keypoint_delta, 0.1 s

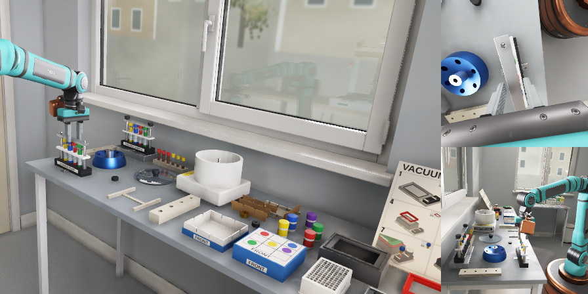R -547 397 1386, 0 100 0, -59 0 -81, 34. Camera 533, 3 26 97, 99 -10 0

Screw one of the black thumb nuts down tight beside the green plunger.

R503488498499499502501499501
